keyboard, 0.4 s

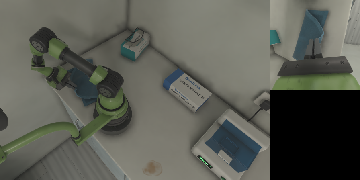R -255 742 507, 62 79 1, -53 42 -74, 3. Camera 809, 5 83 55, 100 -6 0

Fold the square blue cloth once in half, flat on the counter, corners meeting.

> d25 r3 s22 k1 q16 l2 x3
